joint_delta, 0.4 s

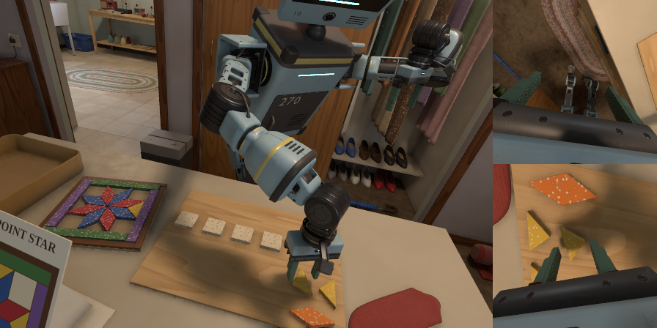R joints 113 41 -109 64 -83 71 44, 611 -366 826, 0 -1 -100, -36 -93 1, 50. L joints 121 36 -65 114 107 -113 83, 406 149 1112, 0 0 -100, 0 -100 0, 110. Torso joints 417. Base. Camera 859 -741 1362, -69 49 -53, 52 85 11

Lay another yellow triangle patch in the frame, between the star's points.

R479492502479500484483494 L500501500500500500500500 B500500500
